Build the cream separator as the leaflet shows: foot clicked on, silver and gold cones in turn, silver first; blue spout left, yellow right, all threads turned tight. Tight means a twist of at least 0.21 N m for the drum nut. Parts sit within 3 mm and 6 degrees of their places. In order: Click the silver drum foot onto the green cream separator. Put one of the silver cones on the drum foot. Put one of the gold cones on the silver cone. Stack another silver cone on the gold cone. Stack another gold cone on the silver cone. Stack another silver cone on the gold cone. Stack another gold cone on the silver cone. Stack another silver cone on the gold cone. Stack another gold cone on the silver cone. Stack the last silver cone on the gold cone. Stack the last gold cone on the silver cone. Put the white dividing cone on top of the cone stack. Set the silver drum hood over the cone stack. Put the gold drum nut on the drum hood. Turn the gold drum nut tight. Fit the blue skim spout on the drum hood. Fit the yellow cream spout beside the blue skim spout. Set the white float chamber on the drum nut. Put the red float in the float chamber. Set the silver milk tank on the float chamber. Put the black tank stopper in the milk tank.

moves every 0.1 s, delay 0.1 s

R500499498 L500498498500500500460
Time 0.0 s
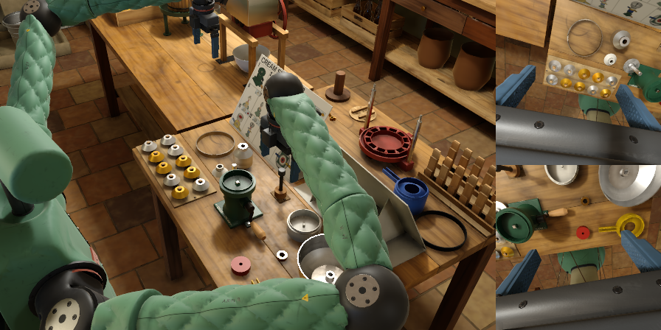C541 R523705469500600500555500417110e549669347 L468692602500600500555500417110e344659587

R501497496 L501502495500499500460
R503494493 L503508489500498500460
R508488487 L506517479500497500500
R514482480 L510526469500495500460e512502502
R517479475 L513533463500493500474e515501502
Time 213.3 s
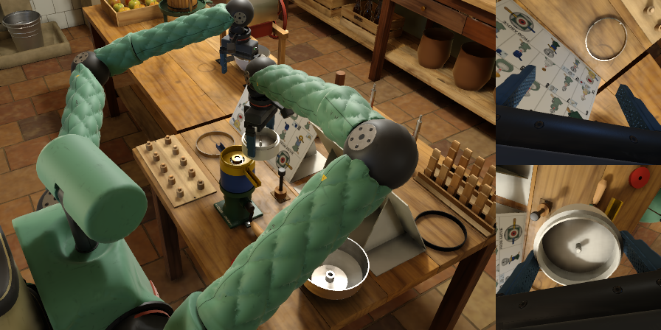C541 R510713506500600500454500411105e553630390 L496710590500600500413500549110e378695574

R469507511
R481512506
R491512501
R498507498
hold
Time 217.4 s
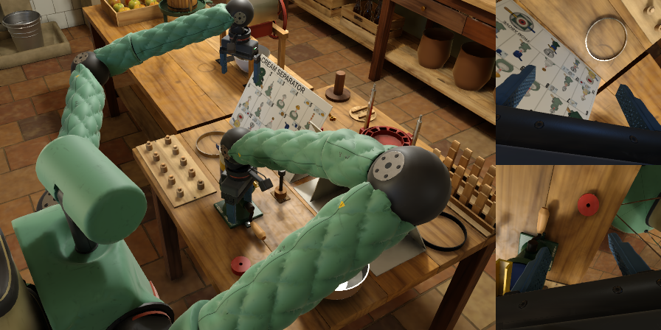C541 R498740462500600500455500411070e560628368 L496710590500600500413500549110e378695574

R500550483e509517520
R500550487e509519526
R500548491e507520529
R500542494e506519527
R500530497
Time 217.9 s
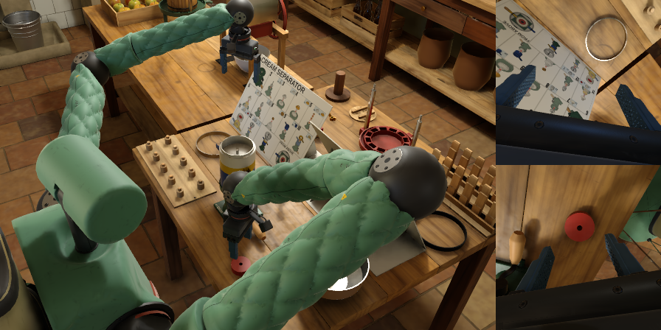C541 R498768455500600499455499411070e564635378 L496710590500600500413500549110e378695574

R500516498
R499505498
hold
hold
hold
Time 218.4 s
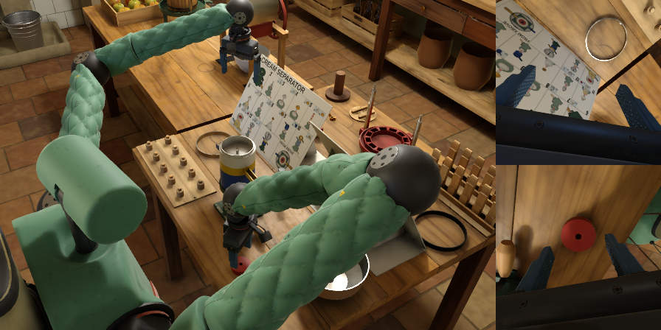C541 R498774455500600500455500411070e564639383 L496710590500600500413500549110e378695574

R500506500
R499513500501500500500
R499520499
R499523499e502515520
R499518499e501512517
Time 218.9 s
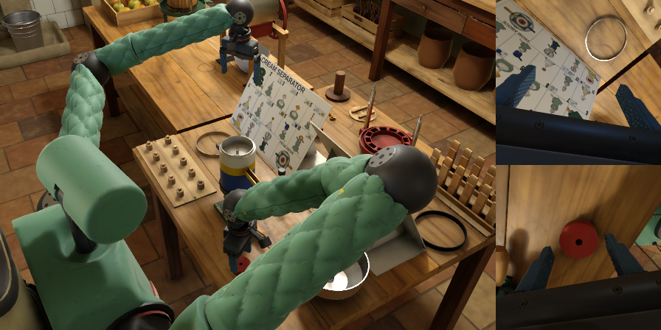C541 R498781455500600500455500411070e565642387 L496710590500600500413500549110e378695574

R499510499e502509510
hold
R500500498
R500499499500500500460
R500499499500500500460
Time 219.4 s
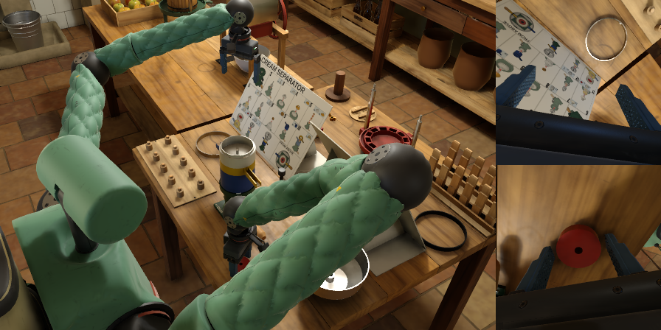C541 R498786455500600500455500411070e565644391 L496710590500600500413500549110e378695574

R500499499500500500460
R500499499500500500490
R500497499500500500490
R499490499500500500490
R499481499
R500467499
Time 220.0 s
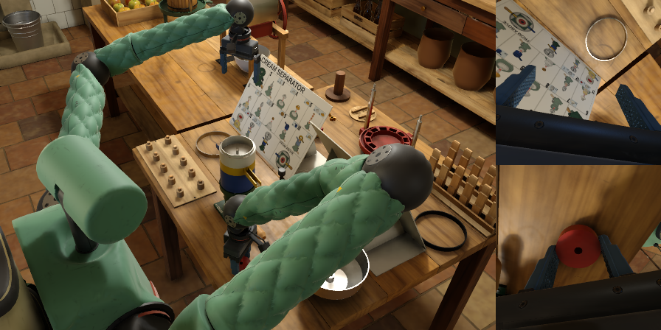C541 R498784455500600500455500411055e565644390 L496710590500600500413500549110e378695574

R500455500e499484475
R499447503e497481473
R499447507e497485476
R499448511e498489481
R499448514e497491486
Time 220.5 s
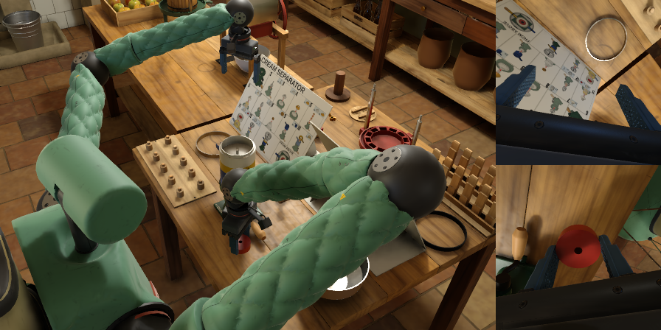C541 R498761457500600500455500411055e563633376 L496710590500600500413500549110e378695574

R499449518e496492492
R499449522e494493498
R498453525e493494506
R498455529e492495512
R498457533e491497518
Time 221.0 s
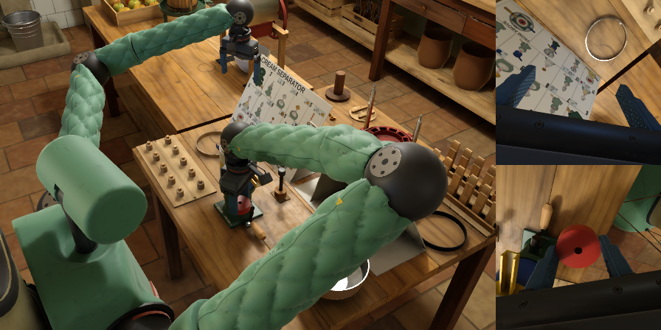C541 R498733468500600500455500411055e559627370 L496710590500600500413500549110e378695574

R498460536e490498522
R498464540e489500528
R498468543e488502533
R497475545e487505538
R497481546e487507541
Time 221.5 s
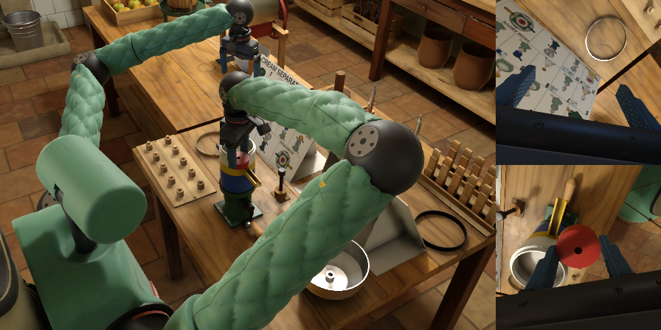C541 R497713490500600500455500411055e552624381 L496710590500600500413500549110e378695574

R498493542e489511541
R498504535e491513538
R499511522
R500513510
R500508501
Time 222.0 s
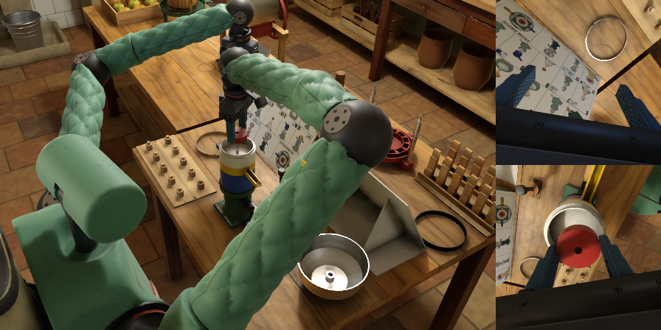C541 R495711511500600499455499411055e546627397 L496710590500600500413500549110e378695574

hold
hold
hold
R499503500
R500509500
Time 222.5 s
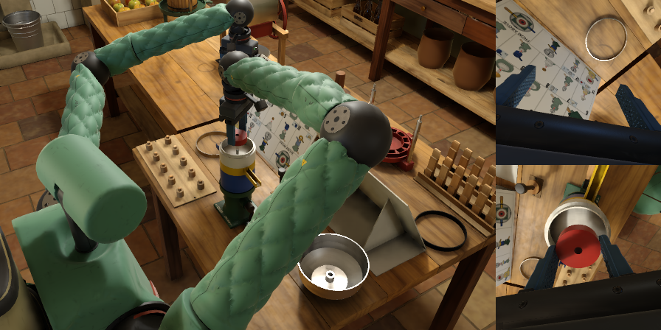C541 R495714511500600500455500411055e546628399 L496710590500600500413500549110e378695574

R500516499
R500520499
R499517499
R499512498e500507510
R499507498
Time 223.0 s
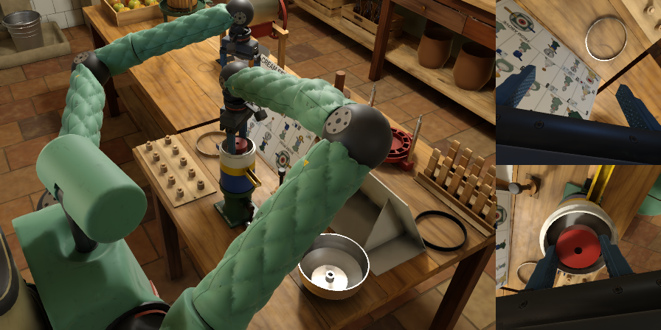C541 R495722512500600500455500411055e548631402 L496710590500600500413500549110e378695574

R499505498
R500505499
R500505499
hold
hold
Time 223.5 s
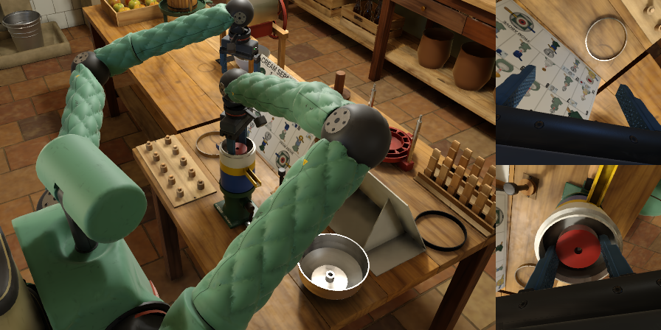C541 R495726512500600500455500411055e548632403 L496710590500600500413500549110e378695574

R500500499500500500510
R500500499500500500506
hold
hold
R499497498 L500498498501500500460
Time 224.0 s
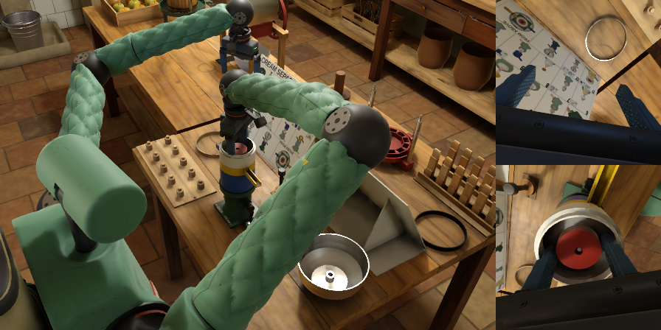C541 R495727512500600500455500411061e548632403 L496710590500600500413500549110e378695574

R499489498 L502501493501498500460
R500481498 L505505487500495500460
R501476497 L510510479500491500460
R504475494 L515515472500487500464
R515481484e507498486 L517519468500484500500e513502502
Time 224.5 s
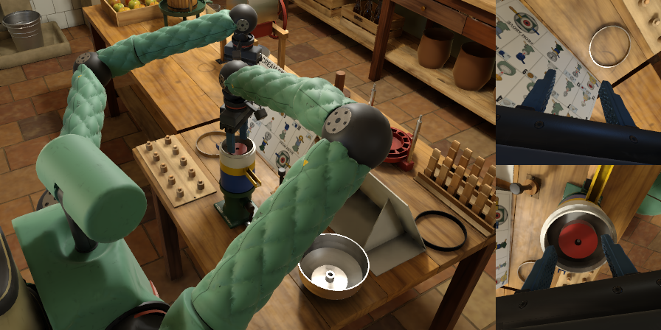C541 R496719512500600500455500411061e547631401 L500714583500600500408500540049e379695574

R527488475e515500476 L518520466500484500500e513501502
R535493467e522504470 L518519465500484499500e516503502
R540497463e525506465 L518520465500484499500e517504502
R540500462e524509464 L517520467500484500500e518503502
R540502462e524510463 L517521467500484500500e521503501
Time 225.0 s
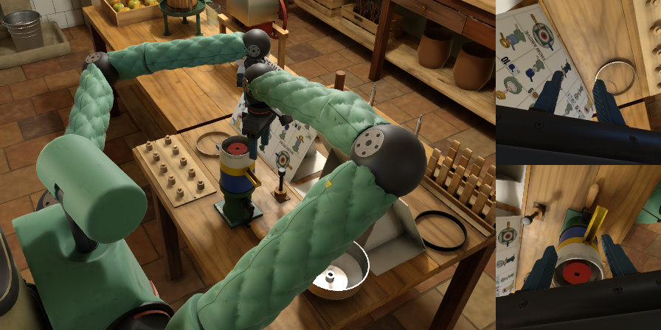C541 R513715496500600500455500411061e556629383 L510726566500600501401500510042e386696575

R540504462e522512464 L517520467499485500500e522504501
R540506462e521513463 L517520466499484500500e523504501
R539507463e520515464 L517519466500484500500e525503501
R540509462e520516464 L517520466500484500500e526503500
R538513464e518518467 L518520466500484499500e527504500
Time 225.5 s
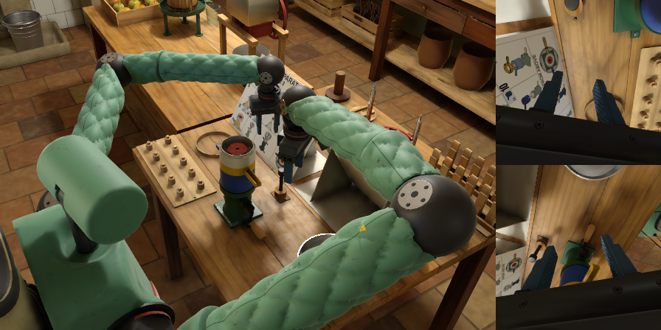C541 R535719476500600500455500411061e567634359 L519738548500600500402500480042e396696575

R534517468e516518472 L517520467500484499500e528504499
R523517477 L517520467500485500500e529504499
R512514487 L516519470500486500500e530504498
R504508495 L511514478500489500500
L507508485500493499500
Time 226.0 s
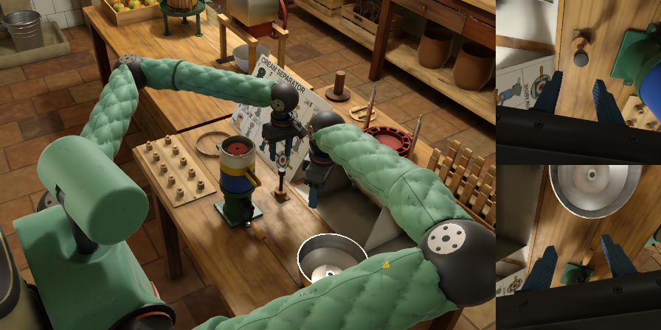C541 R548727464500600500455500411061e574640344 L529750531500600501412500453042e409697575

L503502492
hold
L500498498500500500500
hold
L500500499
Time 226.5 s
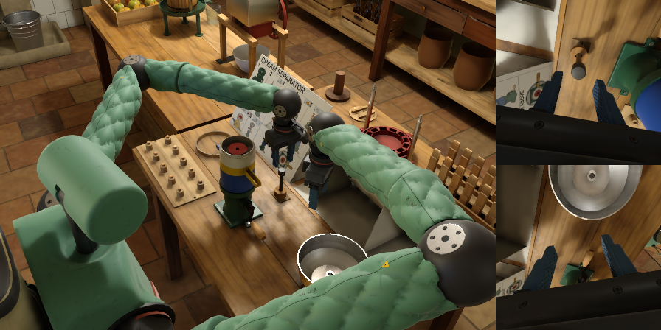C541 R548727464500600500455500411061e574640344 L530751529500600501414501450042e413698575

L499505499
L499512499499500501500
L499519499
L500523498500500500500
L500518498
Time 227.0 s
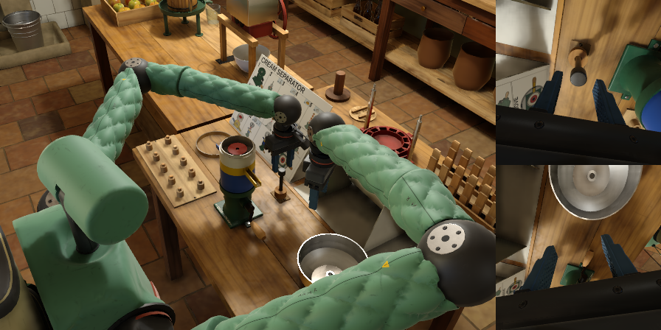C541 R548727464500600500455500411061e574640344 L530758529500600500414499450042e413701575

L499510499e504504500
hold
hold
hold
L500499498500500500460
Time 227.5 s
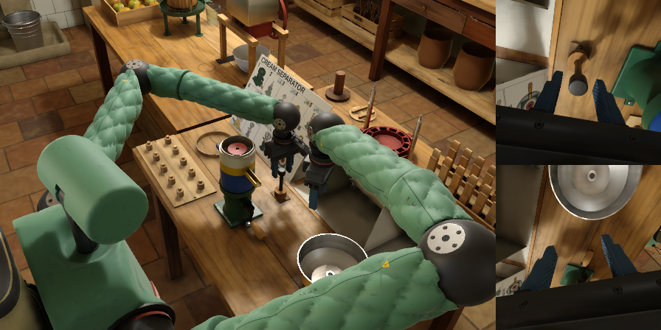C541 R548727464500600500455500411061e574640344 L530762529500600500414500450042e413702575

L500499499500500500460
L500498499500500500461
hold
R501501496500500500483 L499493498
R503507493 L499485498
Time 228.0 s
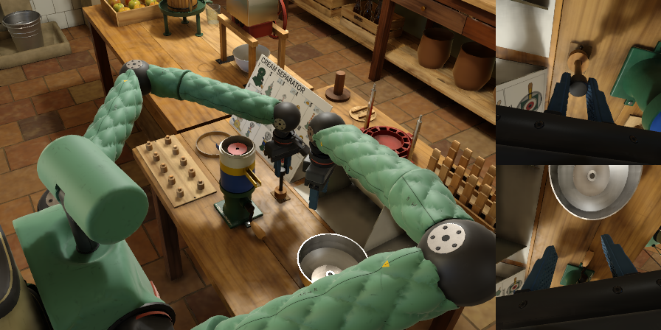C541 R548728464500600500455500411061e574640344 L530762529500600500414499450022e413702575

R506517487 L499473501
R510527480 L497461505
R513534475e512520486 L492455513e491485499
R514538472e512521484 L486455524e483486500
R514538472e513523484 L481459533e478492500
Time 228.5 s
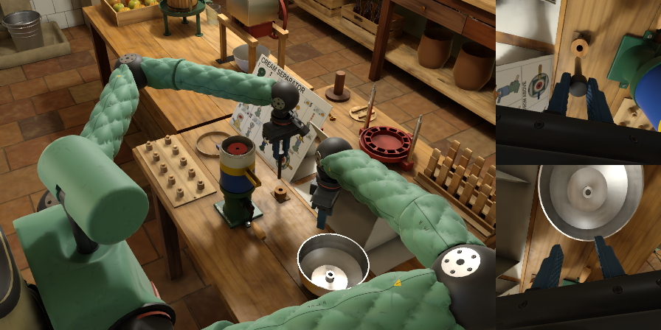C541 R554742455500600500455500411044e578646338 L528745533500600500414500450022e410697575

R514537474e512523485 L478464538e476495501
R511531479e510520489 L477468540e477497501
R508521484e508515493 L476469542e477498500
R505511490e505509497 L476471543e479499500
L476474542e482499499
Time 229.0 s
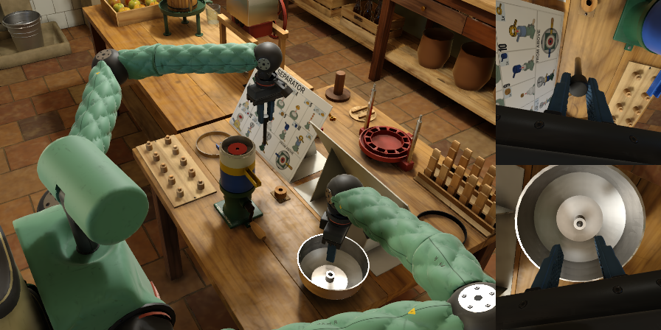C541 R560758444500600500455500411044e583656329 L515727555500600499414500450022e393693575

L475475543
L475476544
L476477543
L477479542e489499499
L480482535
